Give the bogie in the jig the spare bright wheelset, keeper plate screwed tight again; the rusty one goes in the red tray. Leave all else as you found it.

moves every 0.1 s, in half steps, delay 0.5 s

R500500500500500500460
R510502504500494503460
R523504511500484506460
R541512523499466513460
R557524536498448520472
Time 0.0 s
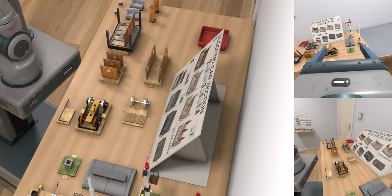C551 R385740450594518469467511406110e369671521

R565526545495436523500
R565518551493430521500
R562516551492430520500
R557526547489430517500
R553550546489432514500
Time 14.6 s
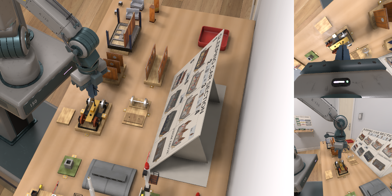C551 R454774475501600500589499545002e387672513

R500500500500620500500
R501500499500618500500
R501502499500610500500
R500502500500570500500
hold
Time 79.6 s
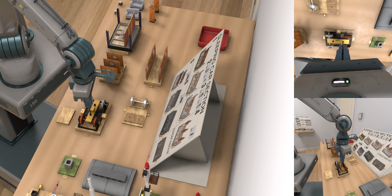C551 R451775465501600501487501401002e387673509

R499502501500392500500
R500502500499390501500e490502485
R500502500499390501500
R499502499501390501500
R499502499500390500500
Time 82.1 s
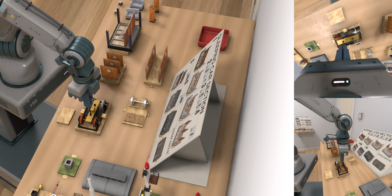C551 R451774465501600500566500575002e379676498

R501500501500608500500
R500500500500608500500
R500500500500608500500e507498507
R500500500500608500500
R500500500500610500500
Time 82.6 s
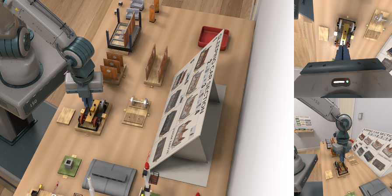C551 R451774465501600500598500481002e384673506

R500500500500610500500
R500500500500602500500
R500502500500562500500
R500504500500522500500
R500506500
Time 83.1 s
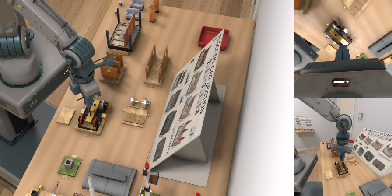C551 R451774465501600501535500406002e387673509

R500508500
R500506500
hold
R500502500
hold
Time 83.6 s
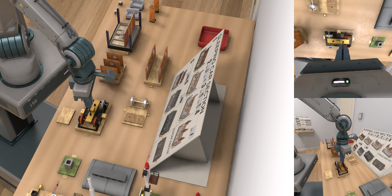C551 R451774465501600501487501401002e388673510

R500502500500492500500
R500502500500458500500
R500502500500420500500e490504487
R499502501500402500500
R499502499500398500500
R500502500500398500500
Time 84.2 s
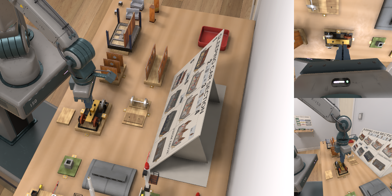C551 R451775465501600500489500401002e388673509

R499502499501398501500
R499502499500398500500e488504480
R499502499499406501500
R499502499500440500500
hold
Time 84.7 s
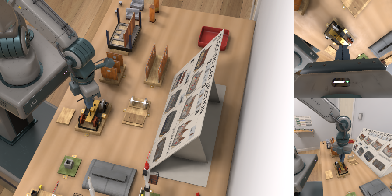C551 R451775465501600501574500433002e386673507

hold
hold
R500502500499500501526
hold
hold
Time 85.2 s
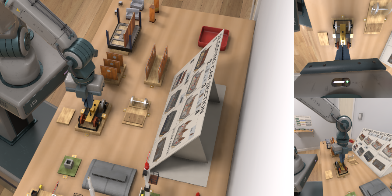C551 R451775465501600501598499481002e384674504

hold
hold
hold
R500502500494514500500
R501504501489532503500
R501506504483544506500
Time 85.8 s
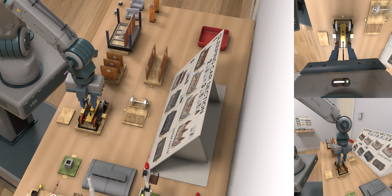C551 R451775465500600500598500481028e384674504

R503508503482550507500
R501508501482554510500
R503510500482558513500
R503510500483558514500
R501510499485558516500
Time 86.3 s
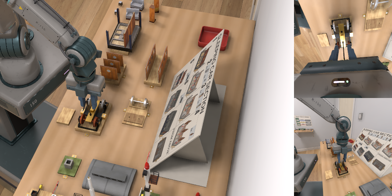C551 R451776466496600492590500457028e386673507

R500508497488558519500e542524457
R501510499489558520500e546528452
R500510497491558521500e549530455
R499508499493558521500e547532459
R497508497496556521500e543534461
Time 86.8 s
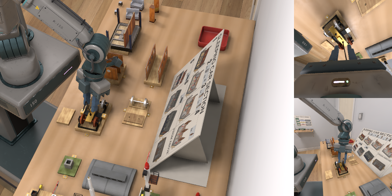C551 R451779466475596484555501416028e395676503

R496506499499552521500
R497506500500546520500e539526479
R497504500502538516500e537518496
R499502501500522508500
hold
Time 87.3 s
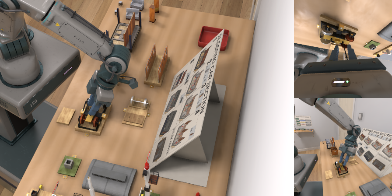C551 R451781465453588497509501400028e407684491

hold
hold
R500500500500500500472
hold
hold
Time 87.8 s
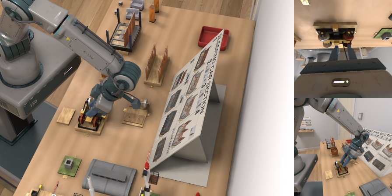C551 R451782465444582512481501402028e414688488

hold
hold
hold
R500502500501484504500e513498515
R500502500502468507500
R500502500500462506500
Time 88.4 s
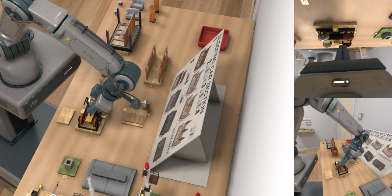C551 R451782465444582512481501402002e414688488

R500502500500462500500
R500502500501462499500
R500502500500462500500
R500502500500462500500
R500502500500462500500
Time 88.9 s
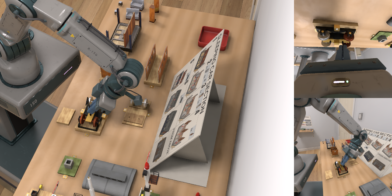C551 R451782465440580501500501400002e416688492

R499502499500462500500
R499502499501462499500
R500502500501462499500
R500502500500462500500
R500502500500462500500
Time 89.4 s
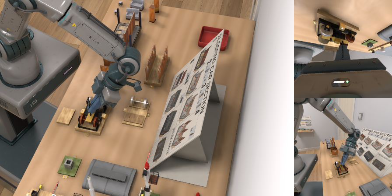C551 R451782465444580479535500406002e414684497

R500502500500462500500
R500502500500462500500
R500502500500464500500
R499502499500464500500
R499502499501462501500
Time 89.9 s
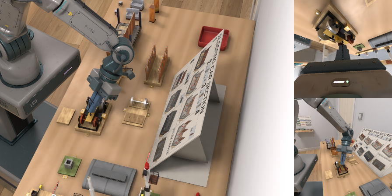C551 R451782465455580461566500425002e410680503

R499502499501462501500
R500502500501466499500
R500502500501478499500
R500502500500492500500
hold
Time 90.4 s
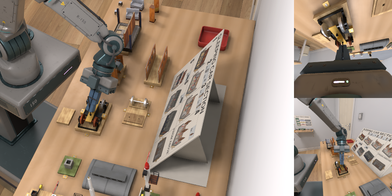C551 R451782465471580447588500452002e403676509

hold
R499498499
R500492497503500500500
R500482497510500498500
R496476499523500494500
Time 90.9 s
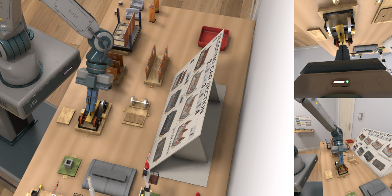C551 R451782465481580443595500468002e400674513

R483478506539500488500
R472482518552498483500
R461492532559498482500
R453502541562498482500
R451510545562500482500
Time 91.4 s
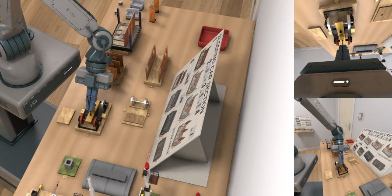C551 R450779465482585450595501468002e396673515

R451516545563500480500
R456526543563498480500
R458536540563498480500e497512422
R464544537563498480500
R467546532562498482500
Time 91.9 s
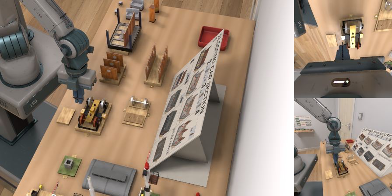C551 R439778474501600506595501470002e385670522

R478546523560498483500
R487544510553498485500
R496536501538498489500
R499526501523500494500
R501516501508500497500
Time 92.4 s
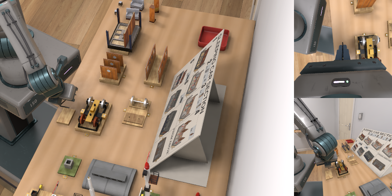C551 R429788484517579560596500472002e384675500

R500508500
hold
hold
hold
R500500500500500500524
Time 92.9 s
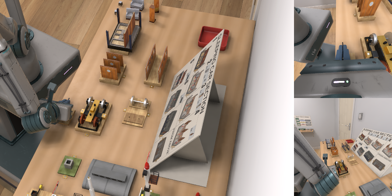C551 R428796485522559578596500473002e383687476

hold
hold
hold
hold
hold
R499492499
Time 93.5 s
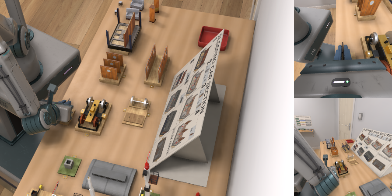C551 R428796485522560577596500473026e383687476

R500484497499496499500
R504472493491482495500
R508466491484466490500
R513462493476448488500
R517464494469434484500
R518464493466428481500
R518464490467428479500
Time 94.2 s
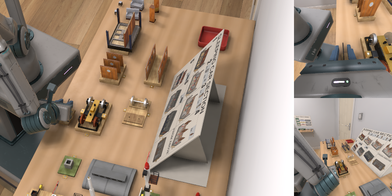C551 R428794484520560577597499476026e384686479

R518464490467428482500
R518464490467428482500
R518464490466428481500
R518464487466428481500
R521470487469428486500
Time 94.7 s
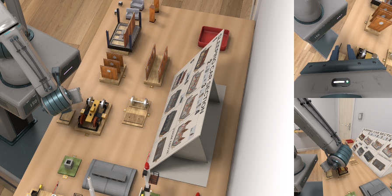C551 R432784482491579561593485533026e389678493

R520478485472428495500
R520492485476428508500
R520504485479428522500e518506481
R521512484479428530500e529514461
R521514481479430533500e537516461
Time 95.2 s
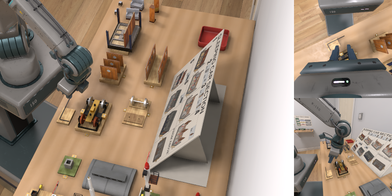C551 R437774479477595521547492588026e388672512

R522516485479430533500
R522516485479428536500
R521516487479428536500
R524516487479430533500
R522516488479430533500
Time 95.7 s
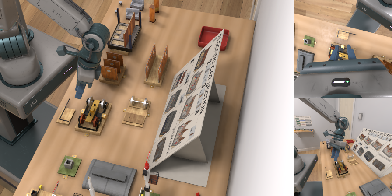C551 R442774475463591480480513597026e394674509

R522516488481434531500
R518512493485448524500
R511508494490466516500
R506504497496484507500
hold
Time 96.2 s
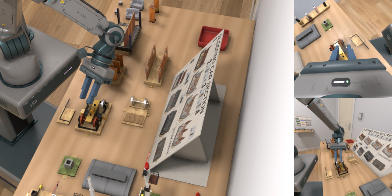C551 R449778471464570438420511559026e405678504

R500500500500500500500
hold
R499500499
R497510494
R496520490e511512477
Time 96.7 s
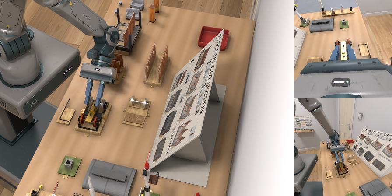C551 R452781470478558422404501527026e409680504

R498524493
R499520496
R500512500
hold
hold
hold
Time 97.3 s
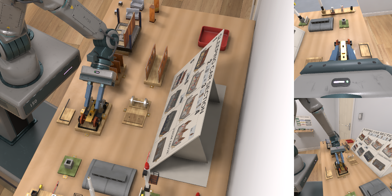C551 R452784468478558422404501527026e411681500

R500500500500500500474
hold
hold
hold
hold
hold
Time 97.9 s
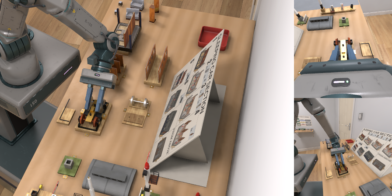C551 R452786468478558422404501527020e412682499

R499496501
R497490500
R499480499
R506472494
R519470480
R537476461
R551490444
R561502434
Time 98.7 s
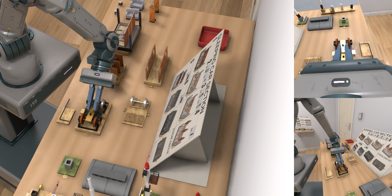C551 R451784468478558422404501527011e410681501

R561514434
R560524438e539544448
R554530444e539546451
R549534450e536544460
R533540468
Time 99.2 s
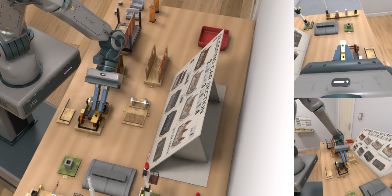C551 R462779456478558422404500528011e412684496

R518544484
R506534494
R501524499
hold
R501504501
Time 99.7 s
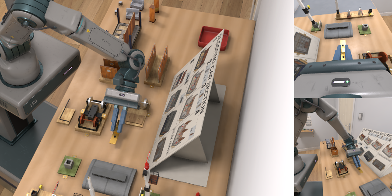C551 R475787443478558422404500528011e422695485

hold
hold
R500502500
R500504500
R500506500
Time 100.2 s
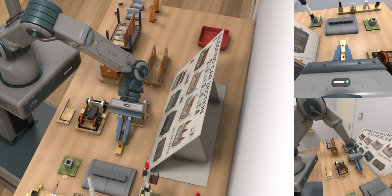C551 R476794442478558422404501527011e425699483

R499508501
R499508501
R500506500
hold
hold
hold
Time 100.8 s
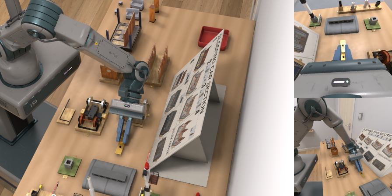C551 R476795442478558422404501527011e426699483

R499500499500500500540
R499500499500500500540
R500500500500500500540
R501500501500500500524
hold
hold
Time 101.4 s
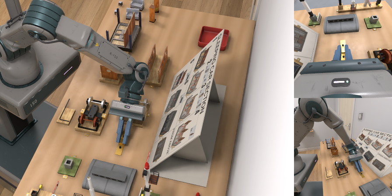C551 R476796442478558422404501527011e426700482

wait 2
R499490499
R499478501
R496458507
R492444514e471466519
R482438524e462460525
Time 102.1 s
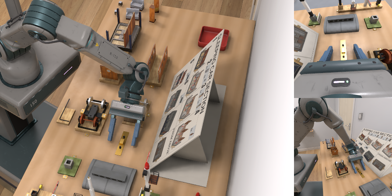C551 R476796442478558422404501527068e426700482

R467444535
R444466544
R426488545
R416500547
R419504547
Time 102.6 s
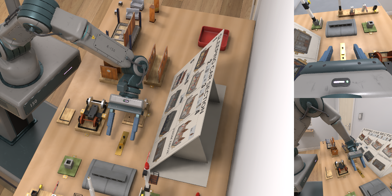C551 R474784445478558422404501527068e420692487

R436504538e469476529
R457504525e479486516
R479504510
R494500503
R500500500
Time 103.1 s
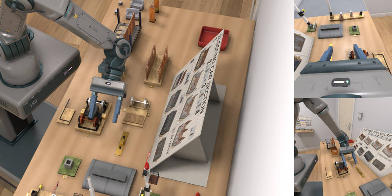C551 R455780457479558421404501527068e408681499

hold
R500502500
R498510493
R497520489
R498524493
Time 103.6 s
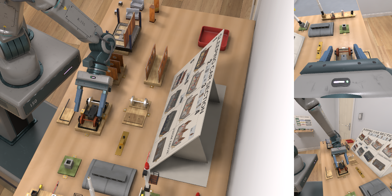C551 R449780461478558422404501527068e405679501

R500520497
R500512500
R500504500
hold
hold
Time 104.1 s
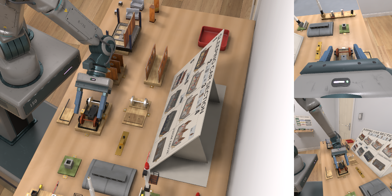C551 R449784459478558422404501527068e407681498

R500500500500500500460
R500500500500500500460
R500500500500500500460
R500500500500500500490
R500500500500500500490
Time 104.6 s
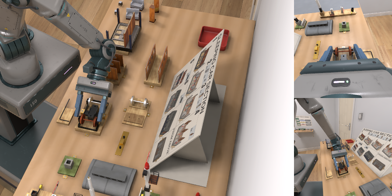C551 R449786459478558422404501527068e408682497

R500500500500500500490
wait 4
R500496500
R499490501
R499476501500496500500
R501464501500490500500
R510452510500484500500
R525446524501480501500
R548444549501478501500
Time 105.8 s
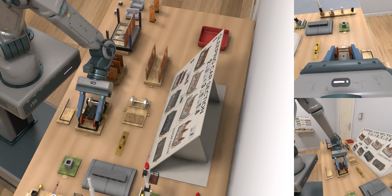C551 R449785459478558422404501527052e408681498

R566448567500478500500
R578454578500478500500
R581460580503478500500e513502510
R582474585503476500500e528508494
R585486587501476501500e545516485
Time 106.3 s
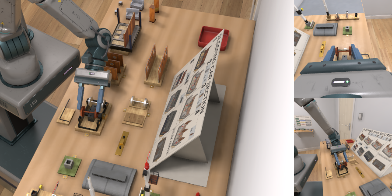C551 R453773463488559420401500514052e399674511

R588494587500476500500e559524485
R587500589501476499500e565528487
R588500590501476499500
R588500590503476500500
R588500590501476501500
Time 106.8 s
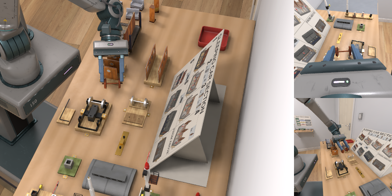C551 R474763485506560420400500493052e405675513

R587500589500476500500
R589500589501476499500e568540516
R587500589501476499500e567542520
R587500589501476499500e563544527
R588500590501476499500e559544534
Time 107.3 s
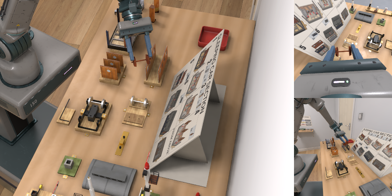C551 R501763512524561425405499469052e423684512

R589500589503476500500e556546540
R588502587503476500500e553548543
R591510579501476499500e550552540
R592520566501476499500e549556539
R593534551501476499500e544560532
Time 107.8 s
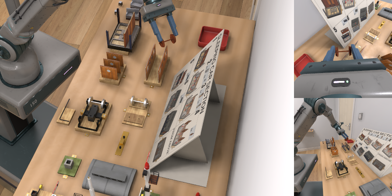C551 R525763537540562432414500449052e442696520

R591546538501476499500
R575554525501482499500
R556556517501490499500
R534546508
R520532500501498499500
